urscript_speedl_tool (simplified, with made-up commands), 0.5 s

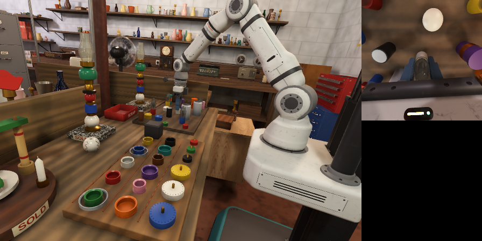R 11 291 1005, 0 100 -1, 25 1 97, 28. Camera 340, 3 35 94, 100 -9 0

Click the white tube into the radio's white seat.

speedl(in_tool([-0.001, -0.052, -0.160, 0.00, 0.00, 0.00]), a=5)
rq_move(253)
